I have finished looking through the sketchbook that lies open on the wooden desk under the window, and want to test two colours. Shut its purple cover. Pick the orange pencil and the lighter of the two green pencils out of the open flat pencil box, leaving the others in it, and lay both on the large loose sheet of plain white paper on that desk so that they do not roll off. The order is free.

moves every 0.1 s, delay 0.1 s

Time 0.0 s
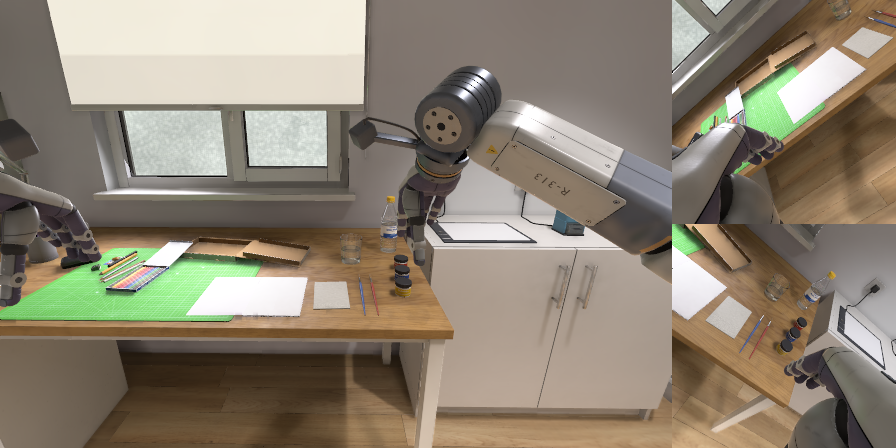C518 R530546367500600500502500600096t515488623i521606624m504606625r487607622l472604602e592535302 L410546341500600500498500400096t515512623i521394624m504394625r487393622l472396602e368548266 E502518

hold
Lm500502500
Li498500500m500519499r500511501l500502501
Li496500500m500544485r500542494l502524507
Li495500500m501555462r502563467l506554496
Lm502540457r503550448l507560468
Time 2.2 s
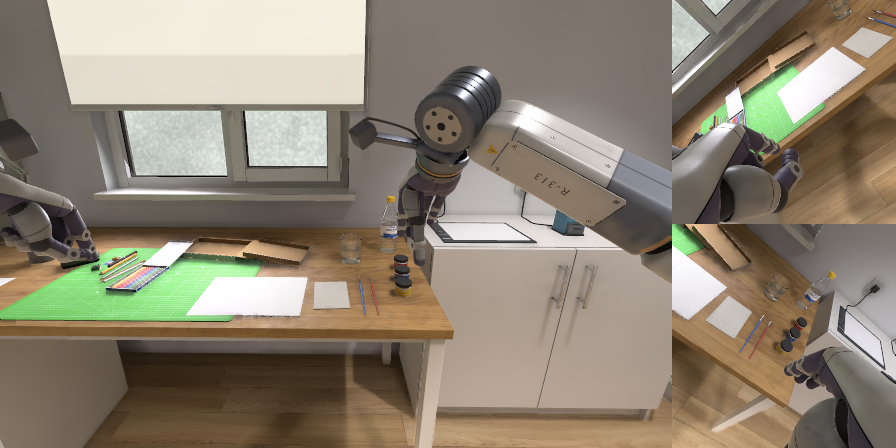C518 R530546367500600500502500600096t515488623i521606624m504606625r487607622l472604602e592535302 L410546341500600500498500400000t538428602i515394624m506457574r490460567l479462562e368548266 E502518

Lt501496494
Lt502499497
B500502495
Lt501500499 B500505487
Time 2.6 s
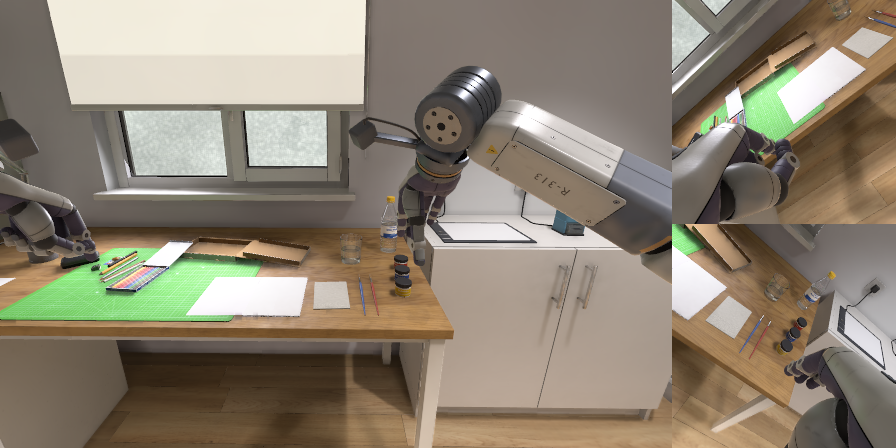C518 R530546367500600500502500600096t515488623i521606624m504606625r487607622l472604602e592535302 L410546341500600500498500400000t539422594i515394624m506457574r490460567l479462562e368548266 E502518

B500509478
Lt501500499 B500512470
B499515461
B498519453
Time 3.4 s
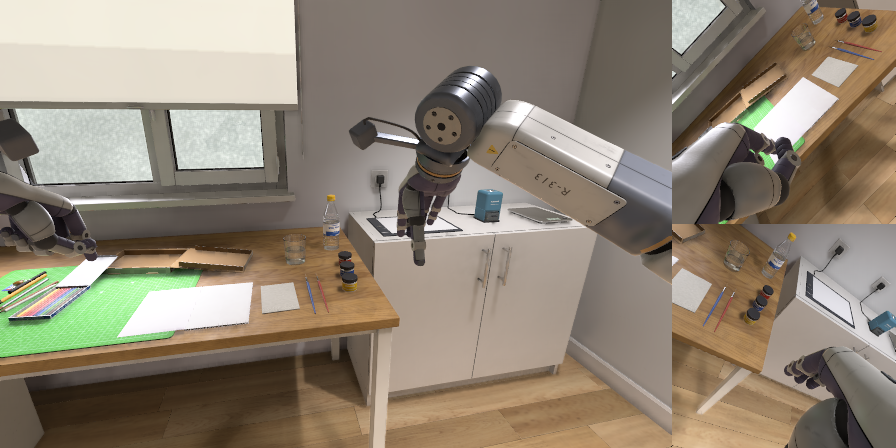C518 R530546367500600500502500600096t515488623i521606624m504606625r487607622l472604602e591535304 L410546341500600500498500400000t540422593i515394624m506457574r490460567l479462562e368548263 E502518

B491533423
B488535418
B486535417
B483536415
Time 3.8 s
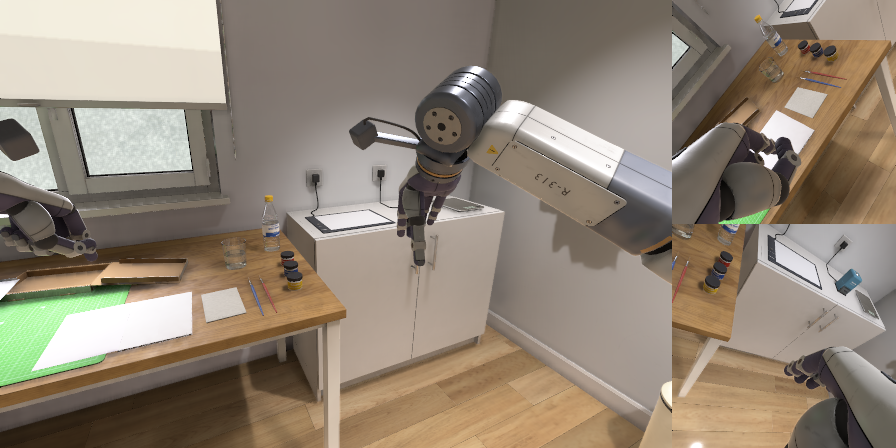C518 R530546367500600500502500600096t515488623i521606624m504606625r487607622l472604602e591535305 L410546341500600499498499400000t540422593i515394624m506457574r490460567l479462562e368548263 E502518

B481535414
B478535413
B477533413
B475530415
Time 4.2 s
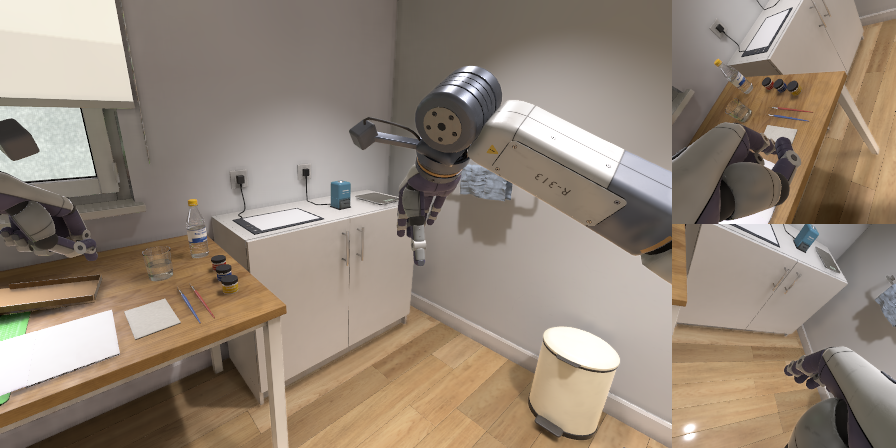C518 R530546367500600500502500600096t515488623i521606624m504606625r487607622l472604602e591535306 L410546341500600499498499400000t540422593i515394624m506457574r490460567l479462562e368548263 E502518

B475527418
B474524421
B475521425
B476518431
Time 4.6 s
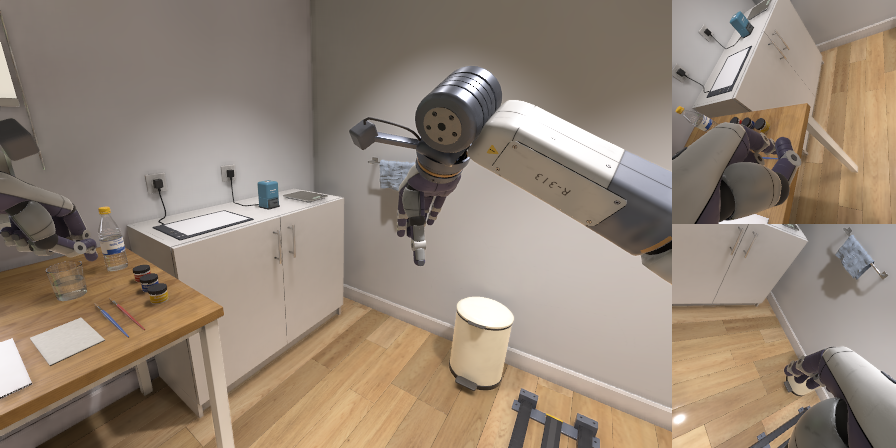C518 R530546367500600500502500600096t515488623i521606624m504606625r487607622l472604602e591535305 L410546341500600499498499400000t540422593i515394624m506457574r490460567l479462562e368548264 E502518

B478515437
B480513443
B483510451
B485507458
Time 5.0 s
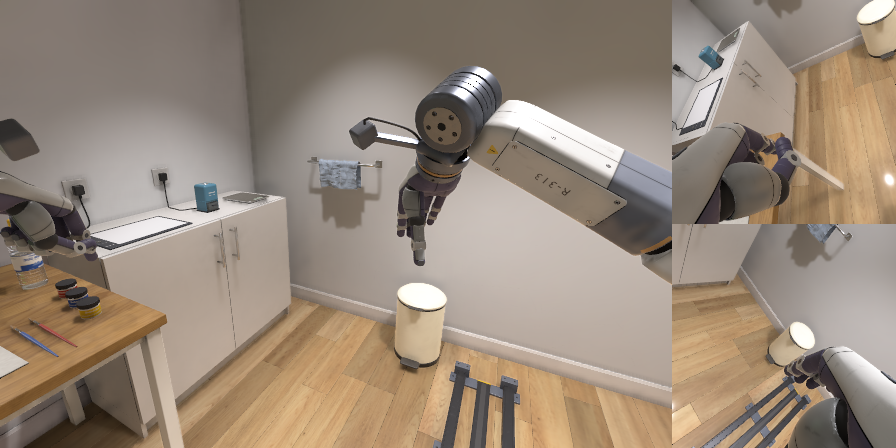C518 R530546367500600500502500600096t515488623i521606624m504606625r487607622l472604602e591535304 L410546341500600500498500400000t540422593i515394624m506457574r490460567l479462562e368548265 E502518

B487505466
B491504474
B494503484
B497501492
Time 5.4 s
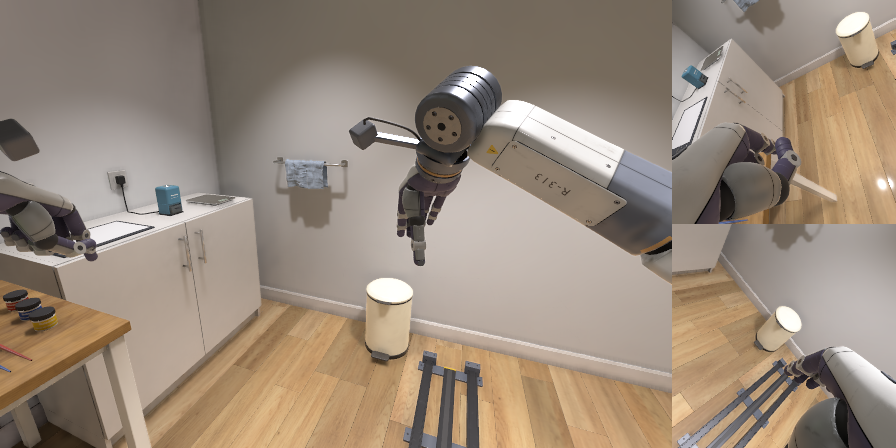C518 R530546367500600500502500600096t515488623i521606624m504606625r487607622l472604602e591535303 L410546341500600500498500400000t540422593i515394624m506457574r490460567l479462562e368548266 E501518

hold
hold
hold
hold
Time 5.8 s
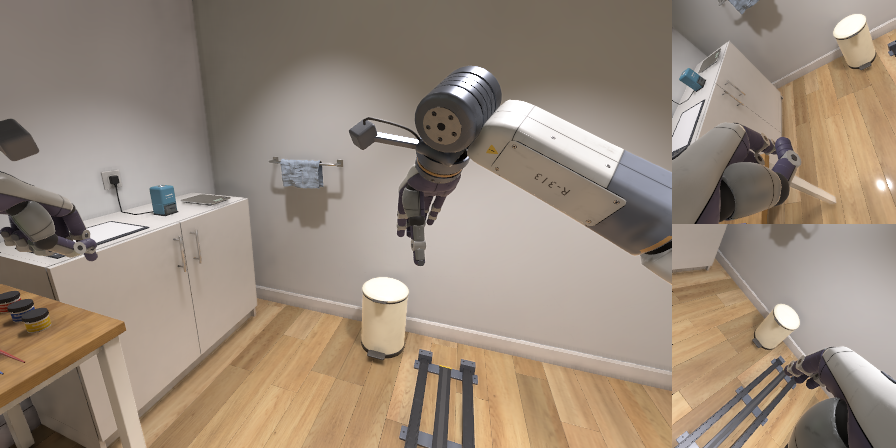C518 R530546367500600500502500600096t515488623i521606624m504606625r487607622l472604602e592535302 L410546341500600500498500400000t540422593i515394624m506457574r490460567l479462562e368548266 E502518

hold
hold
E504500
E522502
E551506
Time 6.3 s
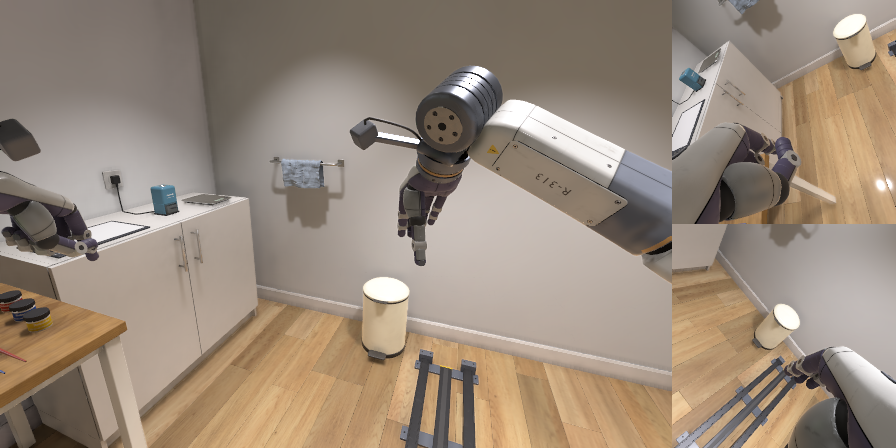C518 R531546367500600500503500600096t515488623i521606624m504606625r487607622l472604602e593535301 L411546342500600500497500400000t540422593i515394624m506457574r490460567l479462562e368548267 E502518

E585510
E616513
E640515
E654517
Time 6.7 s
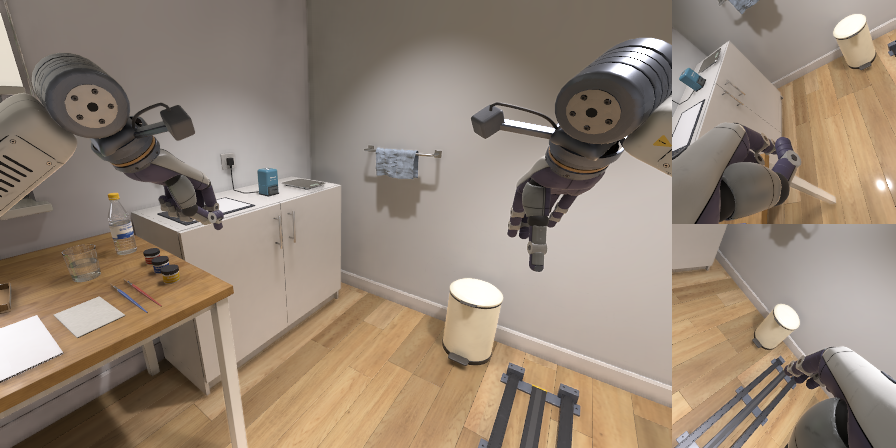C521 R577545348500600500537500593096t515488623i521606624m504606625r487607622l472604602e612534265 L455545365500600500463500407000t540422593i515394624m506457574r490460567l479462562e390547309 E522520

E655517
E645516
E624514
E593511
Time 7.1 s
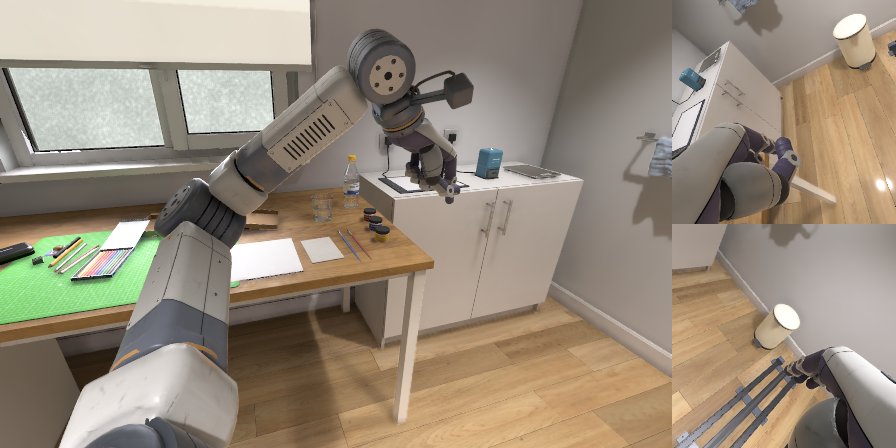C525 R634543280500600500584500554096t515488623i521606624m504606625r487607622l472604602e614533192 L546543365500600500416500446000t540422593i515394624m506457574r490460567l479462562e460545359 E558524

E557506
hold
hold
hold
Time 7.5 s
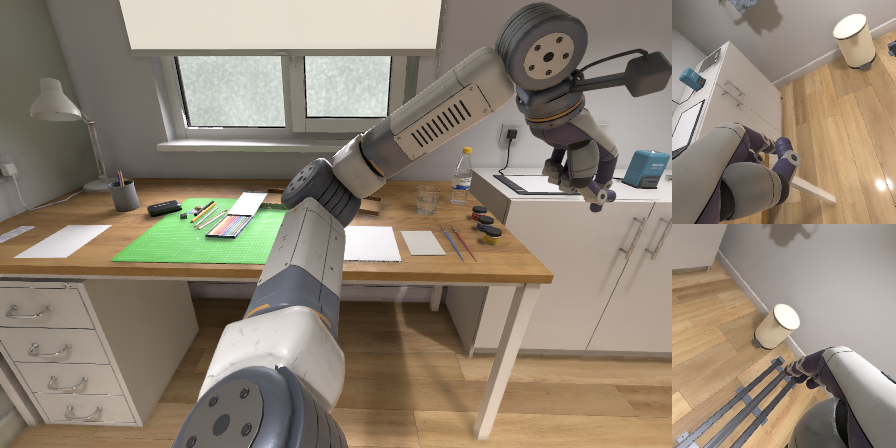C526 R643543244500600500595500530096t515488623i521606624m504606625r487607622l472604602e602532165 L580543349500600500405500470000t540422593i515394624m506457574r490460567l479462562e495545365 E573526

hold
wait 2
L495505509501498499500
L489510519501495499500
L481516531501492498500
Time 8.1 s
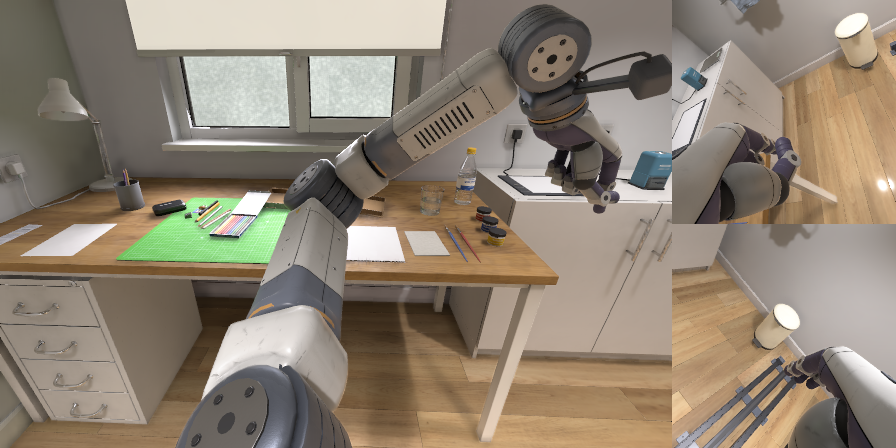C526 R643543244500600500595500530096t515488623i521606624m504606625r487607622l472604602e601532164 L580544351500600501405501469000t540422593i515394624m506457574r490460567l479462562e495545365 E573526

L478519537502491498500
L475522542503490498500
L475522543503490498500
L475523544502489497500
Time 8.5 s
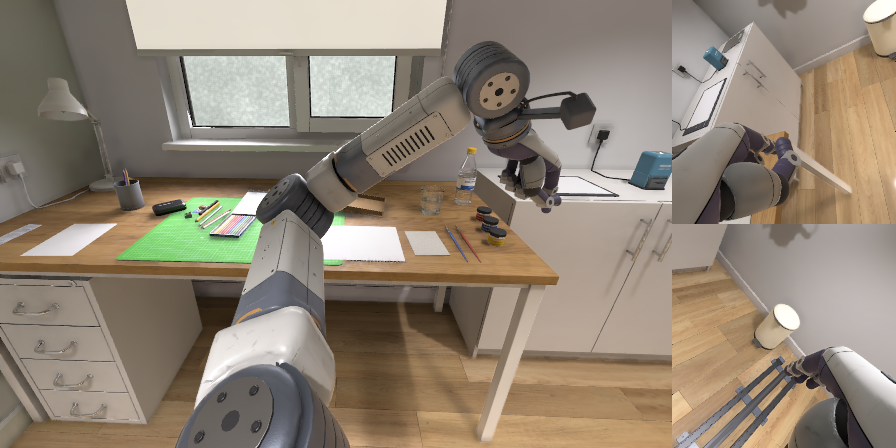C526 R643543244500600500595500530096t515488623i521606624m504606625r487607622l472604602e601532164 L571551365503600503410504457000t540422593i515394624m506457574r490460567l479462562e484551366 E573526

L475523544502489497500
L475523544503489497500
L475523544503489498500
L476523544503489498500
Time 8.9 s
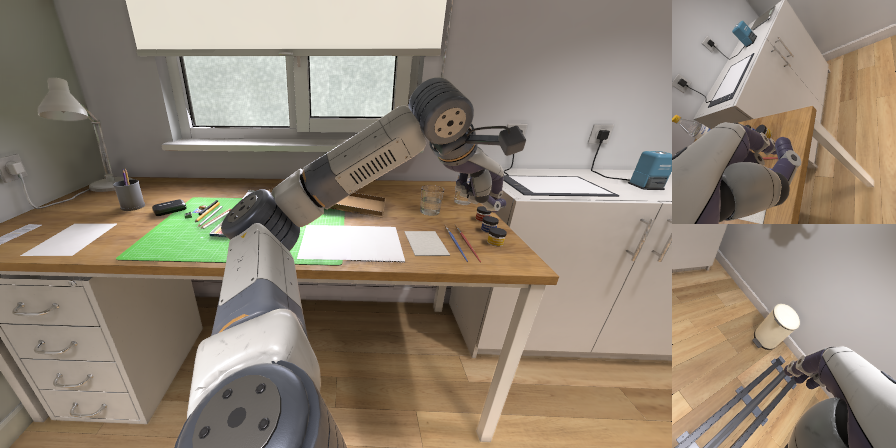C526 R643543244500600500595500530096t515488623i521606624m504606625r487607622l472604602e601532164 L561561384506600508418509444000t540422593i515394624m506457574r490460567l479462562e467558364 E573526

L476523545503489497500
L476523545503490497500
L476522544503490497500e480508492
Re500502501 L477522544503489498500e483508493
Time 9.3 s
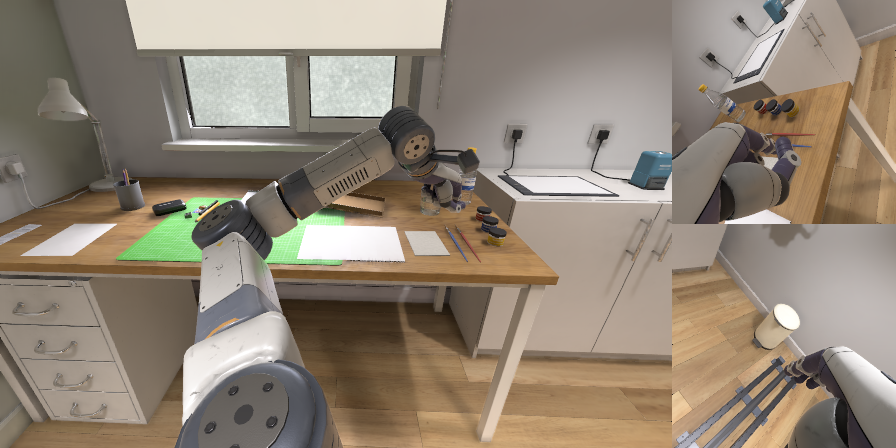C526 R643543244500600500595500530096t515488623i521606624m504606625r487607622l472604602e601532164 L553569400508599511426513434000t540422593i515394624m506457574r490460567l479462562e459560361 E573526

L478523544503489498500e486506493
L477522545503489497500e487503494
L477523545503489497500e488503494
L476523546503489497500e492503496
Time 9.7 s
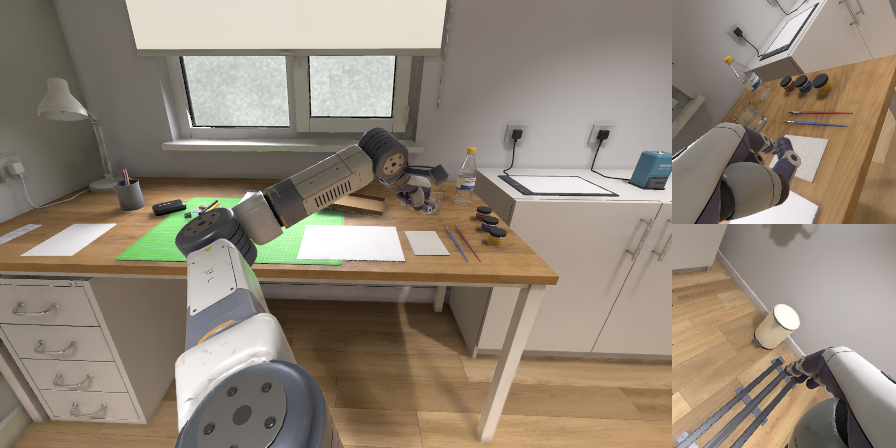C526 R643542244500600500595500530096t515488623i521606624m504606625r487607622l472604602e601532164 L544577417509598516437518425000t540422593i515394624m506457574r490460567l479462562e453563359 E573526

L478523545503489497500
L478523546502489497500
L478523546503489498500
L478523546503490498500
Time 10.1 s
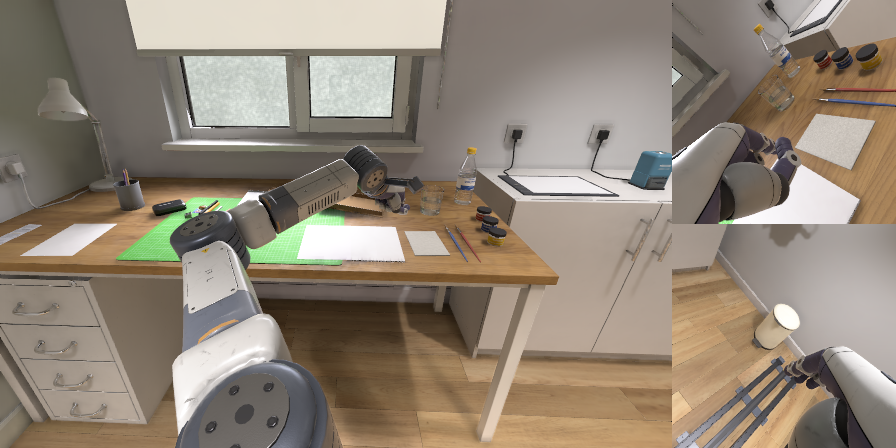C526 R643543244500600500595500530096t515488623i521606624m504606625r487607622l472604602e602532164 L534588437510597521451523416000t540422593i515394624m506457574r490460567l479462562e452563358 E573526

L478523546503490498500
L478524546503490497500
L478524546503491497500
L478526545502492498500
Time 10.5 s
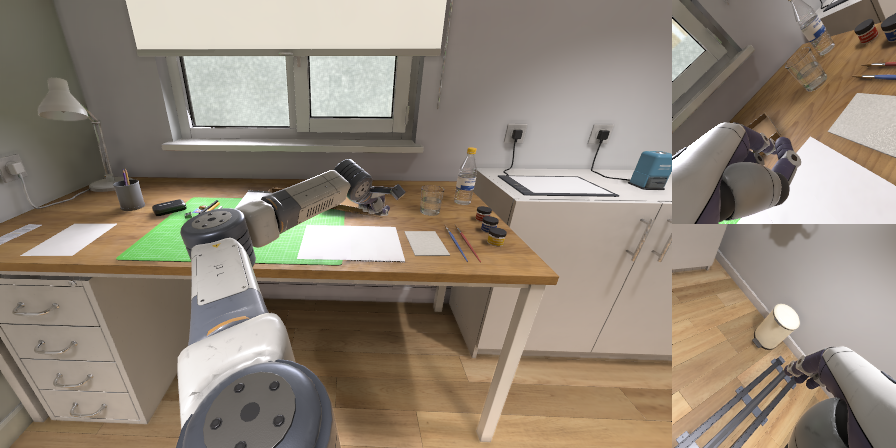C526 R643543244500600500595500530096t515488623i521606624m504606625r487607622l472604602e602532164 L526596453510596525461527412000t540422593i515394624m506457574r490460567l479462562e454562359 E573526

L479527546501494499500
L480530545501496499500
L481531542
L483527536501499500500
